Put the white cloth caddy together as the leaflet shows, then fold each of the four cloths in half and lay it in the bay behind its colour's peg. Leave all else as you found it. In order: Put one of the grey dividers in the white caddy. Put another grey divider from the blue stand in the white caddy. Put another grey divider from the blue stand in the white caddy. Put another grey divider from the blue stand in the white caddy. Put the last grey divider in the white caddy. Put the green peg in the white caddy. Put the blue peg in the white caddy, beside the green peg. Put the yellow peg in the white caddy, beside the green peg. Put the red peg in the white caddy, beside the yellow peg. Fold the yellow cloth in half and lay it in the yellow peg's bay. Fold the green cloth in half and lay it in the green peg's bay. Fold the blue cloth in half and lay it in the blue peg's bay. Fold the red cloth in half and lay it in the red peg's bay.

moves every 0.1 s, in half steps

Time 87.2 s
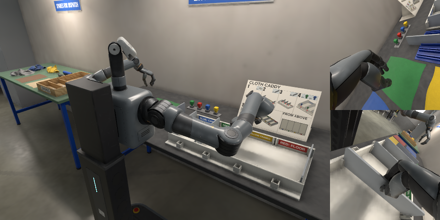C525 R590659497496600503416495554000t517537623i524554625m506553624r487551620e555617422 L463631646500600500404500471022t517473624i525434624m506434624r486434621e371604588

R500508502e500498500
R498508500e500494498
R498508500
R498510500
R500510500
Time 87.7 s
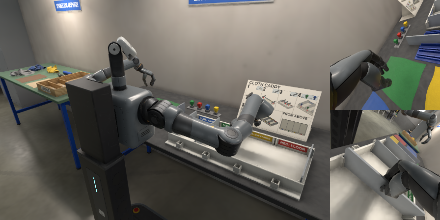C525 R590661497496600503416495554000t517537623i524554625m506552624r487551620e554617422 L463631646500600500404500471022t517473624i525434624m506434624r486434621e371604588

R500508500
R500508500
R500508500i498481491m500487493
R500498500
hold
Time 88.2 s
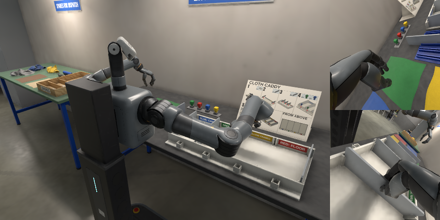C525 R590663497496600503416495554000t517537623i524554625m506552624r487551620e554618422 L463631646500600500404500471022t517473624i525434624m506434624r486434621e371604588

R500500500
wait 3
Rt503529487i499482491
Rt501515495i499491497m500494497r500499500
Rt500499500i500501500m500500501r500501500
Rm500501500
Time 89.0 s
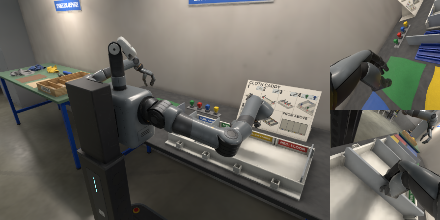C525 R590663497496600503416495554003t517535623i524556625m506553625r487552621e554618422 L463631646500600500404500471022t517473624i525434624m506434624r486434621e371604588

Rt500499500i500502500m500502500r500502500
Rt500499499m500502499r500503500
Rt500497500i500503500m500503500r500504500
Rt500491500i501509500m500511500r499511500
Rt500488501i501513500m500513500
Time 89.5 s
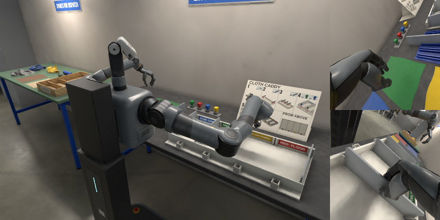C525 R590663497496600503416495554016t517529623i525562625m506561625r486560620e554618422 L463631646500600500404500471022t517473624i525434624m506434624r486434621e371604588

Rt500492500i501510500m500512500r499510500
Rm500506500r499508501
hold
Rr500503500
hold
hold
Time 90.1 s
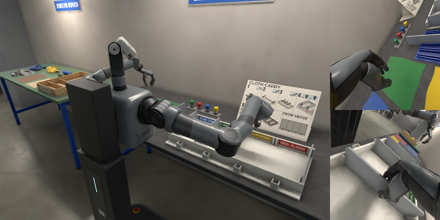C525 R590663497496600503416495554030t517523623i526570625m506570625r485570621e554618422 L463631646500600500404500471022t517473624i525434624m506434624r486434621e371604588

R500492500
R500482500
R500472500
R500464500
R500456500
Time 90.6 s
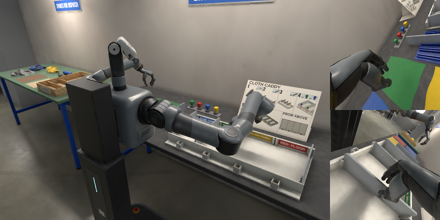C525 R590656497496600503416495554030t517523623i526570625m506570625r485570621e555616422 L463631646500600500404500471022t517473624i525434624m506434624r486434621e371604588

R500450500
R493450507
R485458516
R474470530498502500500
R461484546
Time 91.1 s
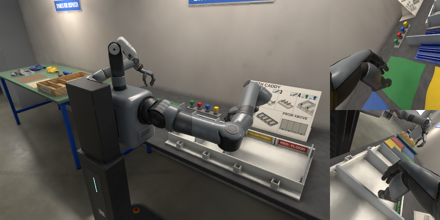C525 R585645502496600502416496554030t517523623i526570625m506570625r485570621e556612423 L463631646500600500404500471022t517473624i525434624m506434624r486434621e371604588

R454494555500502500500e506502513
R449498558
R449498558500504500500
R449500560
R449500560
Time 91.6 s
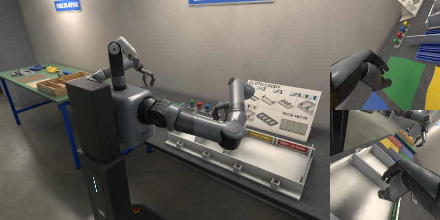C525 R571645518496600501417497556030t517523623i526570625m506570625r485570621e558615428 L463631646500600500404500471022t517473624i525434624m506434624r486434621e371604588

R449500558502502500500
R449500558
R449500558500502498500
R449498558500504498500
R449498558
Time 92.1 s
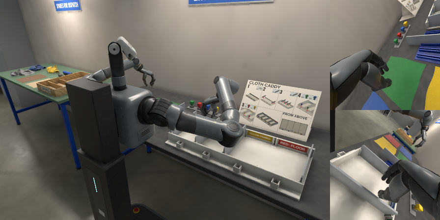C525 R557645535497600501419497558030t517523623i526570625m506570625r485570621e560619439 L463631646500600500404500471022t517473624i525434624m506434624r486434621e371604588

R447500558
R449500558500502500500
R449498558e505504550
R449498558502502498500
R449498558502504498500
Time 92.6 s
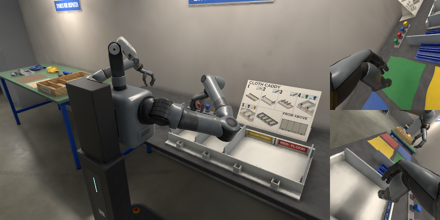C525 R543645551498600501420498560030t517523623i526570625m506570625r485570621e562621453 L463631646500600500404500471022t517473624i525434624m506434624r486434621e371604588

R449500558
R449500558500502500500
R449500558500502500500
R449498558
R449498558502502498500
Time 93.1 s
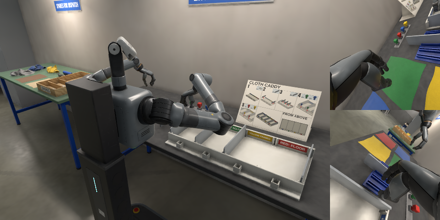C525 R529645568498600500421499561030t517523623i526570625m506570625r485570621e560623470 L463631646500600500404500471022t517473624i525434624m506434624r486434621e371604588

R449500558502504498500
R447500558
R449498558500502500500
R449498558500502500500
R451502556
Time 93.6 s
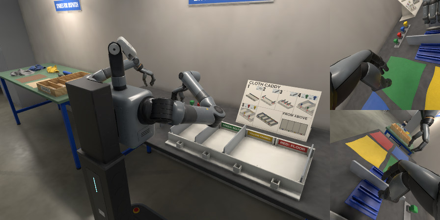C525 R515645584499600499422500563030t517523623i526570625m506570625r485570621e554623487 L463631646500600500404500471022t517473624i525434624m506434624r486434621e371604588

R454508551500502498500
R465522538
R480538523502502500500
R492550509
R498554502
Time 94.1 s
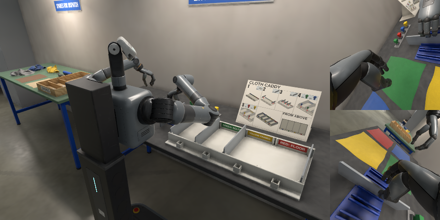C525 R509654592500600499423500564030t517523623i526570625m506570625r485570621e549625494 L463631646500600500404500471022t517473624i525434624m506434624r486434621e371604588

R500550500
R500544500
R498538500
R500530500
R500518498
